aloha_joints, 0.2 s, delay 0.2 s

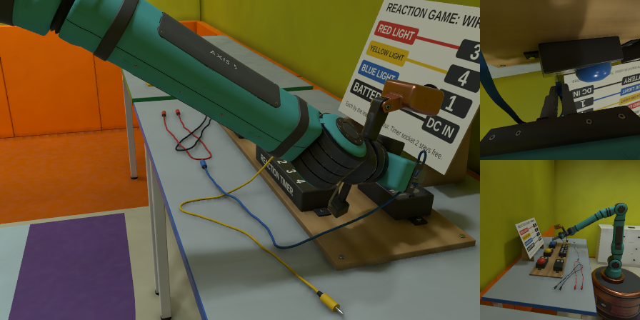R joints 14 -2 125 -67 -23 57, 759 -90 84, 91 14 -39, -15 99 0, 10. Camera 174 -626 418, 41 83 -39, 90 -44 1
[0.241, -0.036, 2.187, -1.178, -0.393, 0.988, 0.09]

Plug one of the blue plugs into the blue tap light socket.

[0.240, -0.030, 2.192, -1.155, -0.397, 0.964, 0.00]
